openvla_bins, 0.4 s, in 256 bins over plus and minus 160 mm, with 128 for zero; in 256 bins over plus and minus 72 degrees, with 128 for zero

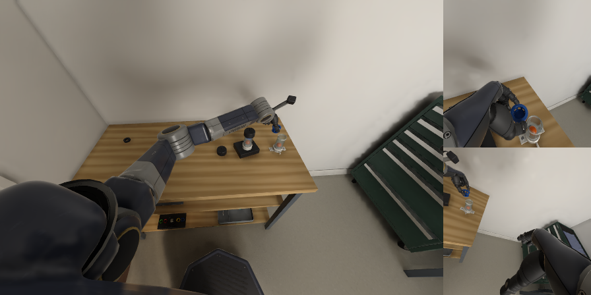R 510 41 304, 0 67 74, 33 -70 63, 96, tips 15 -12 123, 21 106 124, 4 106 125, -13 107 122, -28 104 102. L 263 -104 707, 55 56 62, -1 75 -66, 24, tips 14 -18 124, 15 -71 125, 7 -43 69, -10 -41 62, -21 -40 56. Base. Head 19 48. Camera 600, 0 -67 -75

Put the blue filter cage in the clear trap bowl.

128 128 128 128 128 128 255 128 128 128 128 128 128 128 128 128 128 128 128 128 128 128 136 133 124 127 129 128 24 129 128 128 128 128 128 128 128 128 128 128 128 128 128 128 128 128 128 128 128
